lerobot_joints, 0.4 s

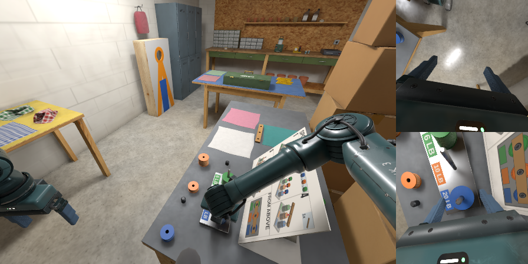R joints 88 20 -126 114 -128 72 135, 391 -100 864, 35 -16 -93, -45 -89 -1, 80. L joints -17 99 4 126 89 -74 38, 324 373 994, 0 0 -100, 0 100 0, 110. Torso joints 466. Base. Head -3 35. Camera 117 -4 1410, 81 -4 -58, -5 -100 0
{"right_j1.pos": 88.1, "right_j2.pos": 19.8, "right_j3.pos": -125.6, "right_j4.pos": 114.4, "right_j5.pos": -127.7, "right_j6.pos": 72.4, "right_j7.pos": 135.2, "right_grip.pos": 72, "left_j1.pos": -16.7, "left_j2.pos": 99.1, "left_j3.pos": 3.7, "left_j4.pos": 126.2, "left_j5.pos": 89.3, "left_j6.pos": -74.2, "left_j7.pos": 38.1, "left_grip.pos": 100, "t1.pos": 466.0, "forward.pos": 0.0, "left.pos": 0.0, "turn_left.pos": 0.0, "pan.pos": -2.9, "tilt.pos": 35.5}

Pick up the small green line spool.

{"right_j1.pos": 95.1, "right_j2.pos": 21.7, "right_j3.pos": -122.4, "right_j4.pos": 119.6, "right_j5.pos": -120.2, "right_j6.pos": 74.9, "right_j7.pos": 133.2, "right_grip.pos": 72, "left_j1.pos": -16.6, "left_j2.pos": 99.1, "left_j3.pos": 3.7, "left_j4.pos": 126.3, "left_j5.pos": 89.3, "left_j6.pos": -74.3, "left_j7.pos": 38.1, "left_grip.pos": 100, "t1.pos": 465.6, "forward.pos": 0.0, "left.pos": 0.0, "turn_left.pos": 0.0, "pan.pos": -2.9, "tilt.pos": 35.5}
